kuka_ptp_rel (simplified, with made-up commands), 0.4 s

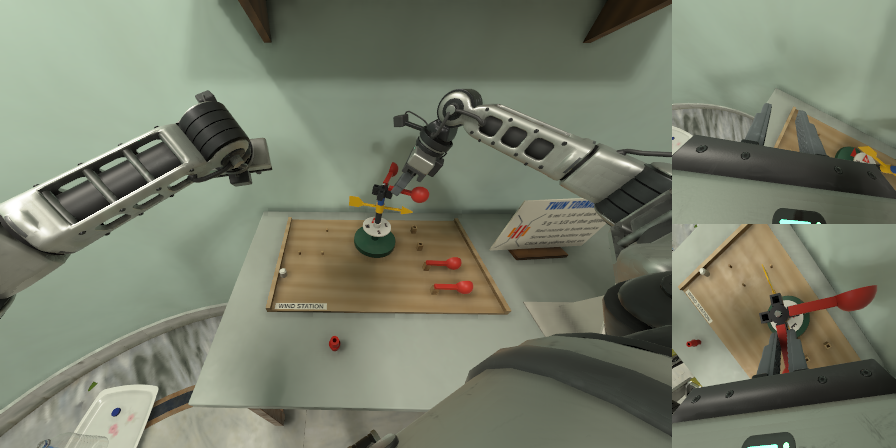R joints 53 73 -45 96 -91 81 -21, 474 -382 228, 28 24 -93, 64 -77 -1, 11. L joints 79 8 -74 86 -147 81 63, 590 -51 300, 75 -13 -65, -17 -98 0, 35. Torso joints 467. Base. Head -26 43. Camera 114 -36 546, 66 -32 -68, -43 -90 0

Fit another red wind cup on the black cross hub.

R: PTP_REL {A1 2.77, A2 -4.23, A3 0.08, A4 -8.81, A5 3.01, A6 6.16, A7 -20.28}
R: GRIP(0.0)
L: PTP_REL {A1 0.00, A2 0.02, A3 0.01, A4 0.08, A5 -0.01, A6 0.04, A7 0.03}
